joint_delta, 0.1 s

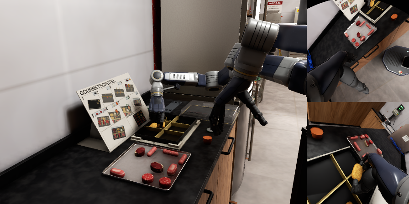R joints 63 63 -73 70 95 -91 -84, 475 -314 64, 1 0 -100, 5 100 0, 32, tips 16 15 109, 16 78 109, 6 45 64, -10 42 58, -21 41 52. L joints -61 98 58 125 -100 -114 -100, 303 185 272, -30 22 -93, -76 53 37, 96, tips 15 12 123, 21 -106 124, 4 -106 125, -13 -107 122, -28 -104 102. Torso joints 670. Base. Camera 567 792 549, -5 -95 -31, -100 6 -3

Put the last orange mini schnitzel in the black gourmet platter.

R527495492484501479445485t499504500i501496499m500500500r500500500l500500500 L501500500499500500500500 B500500500
